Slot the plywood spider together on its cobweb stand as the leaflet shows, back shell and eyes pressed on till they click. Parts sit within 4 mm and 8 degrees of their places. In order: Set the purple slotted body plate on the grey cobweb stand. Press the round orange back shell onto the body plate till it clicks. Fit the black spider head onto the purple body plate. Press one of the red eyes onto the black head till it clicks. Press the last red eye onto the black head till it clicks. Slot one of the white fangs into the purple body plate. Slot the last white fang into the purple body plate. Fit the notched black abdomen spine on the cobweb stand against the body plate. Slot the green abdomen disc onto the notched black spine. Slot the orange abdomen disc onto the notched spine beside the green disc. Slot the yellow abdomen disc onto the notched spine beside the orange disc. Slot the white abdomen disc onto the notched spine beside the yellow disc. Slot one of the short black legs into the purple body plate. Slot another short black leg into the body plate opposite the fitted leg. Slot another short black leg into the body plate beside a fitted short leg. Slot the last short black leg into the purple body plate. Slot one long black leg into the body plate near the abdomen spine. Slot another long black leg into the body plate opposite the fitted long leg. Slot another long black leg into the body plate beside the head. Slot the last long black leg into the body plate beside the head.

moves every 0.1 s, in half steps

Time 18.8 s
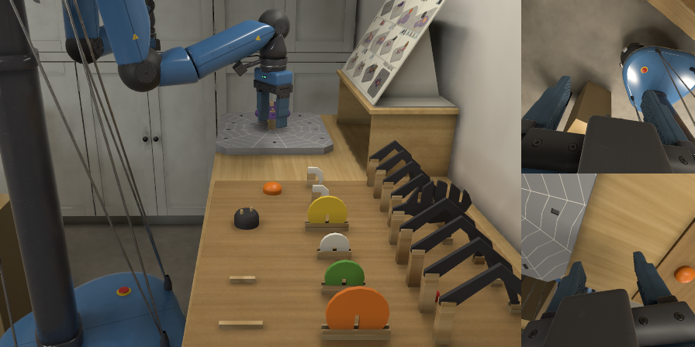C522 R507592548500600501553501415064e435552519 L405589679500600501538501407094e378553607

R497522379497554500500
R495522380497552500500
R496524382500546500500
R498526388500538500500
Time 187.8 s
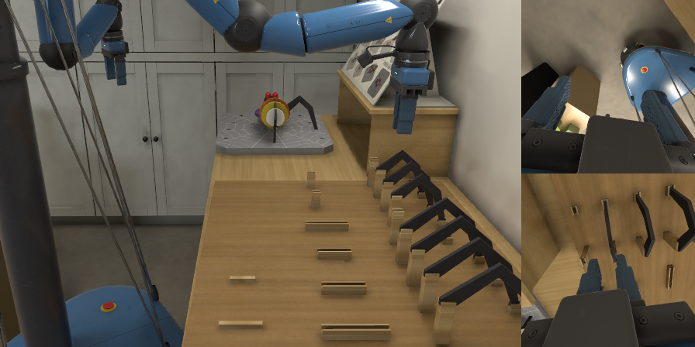C522 R572580495499600500500500400022e493527499 L383589660500600501554501416094e369553584

R503528494
R500514498
hold
hold
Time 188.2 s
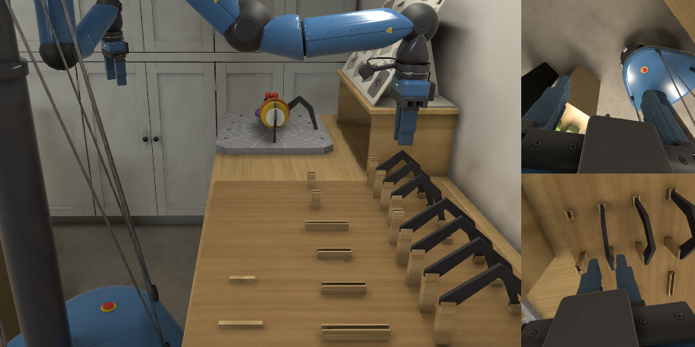C522 R572584495500600500500500400022e493527498 L383589660500600501554501416094e369553584

R498514500
R498530500
R498538500
R500536500
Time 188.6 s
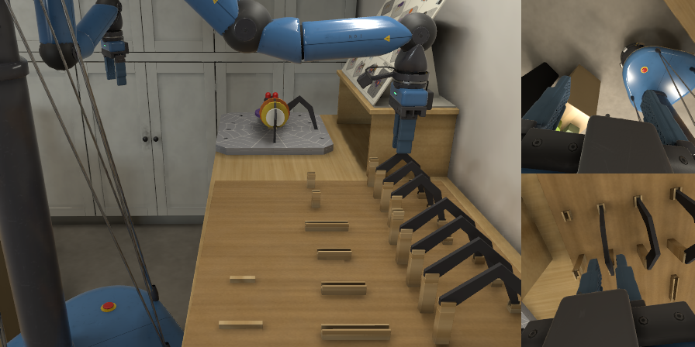C522 R572588494500600500500500400022e492527498 L383589660500600501554501416094e369553584

R500528500
R500516500
R500508500
hold
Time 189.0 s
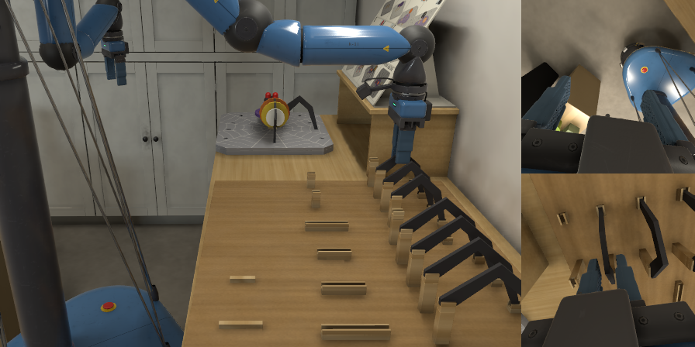C522 R572594494500600500499500400022e493527498 L383589660500600501554501416094e369553584

hold
R500498500500500500478
hold
R500500500
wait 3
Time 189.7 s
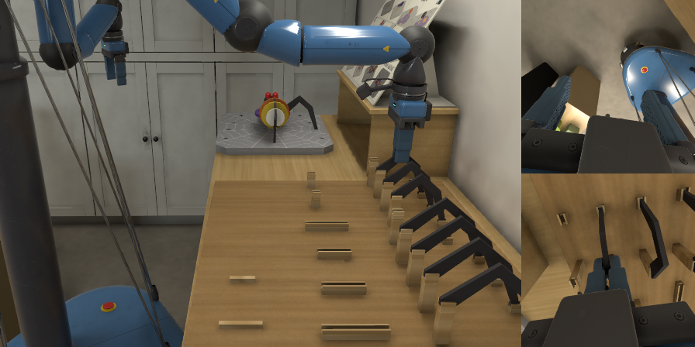C522 R572594495500600500499500400006e493527498 L383589660500600501554501416094e369553584

hold
hold
R500498500
R500494500
R500480500
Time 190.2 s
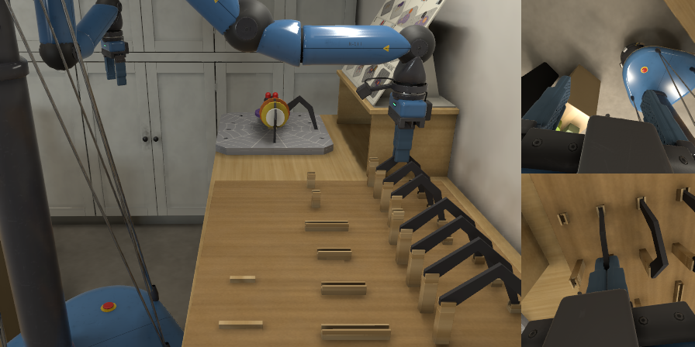C522 R572594495500600500499500400005e493527498 L383589660500600501554501416094e369553584

R498462500
R496434501
R491410504
R479406513500494502500
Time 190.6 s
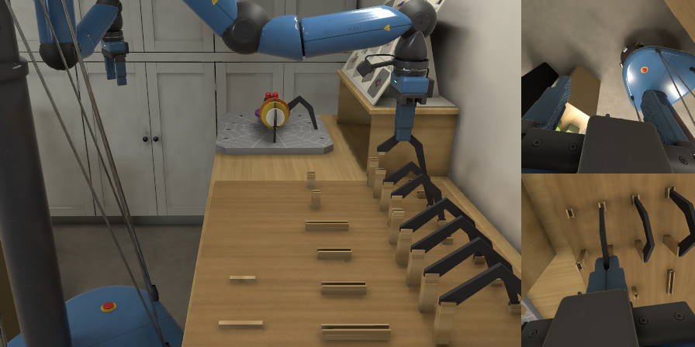C522 R571580495500600500499500400005e491528498 L383589660500600501554501416094e369553584

R468416519500488500500
R457438525498478487500
R443458532498468475500
R421478544497456473500
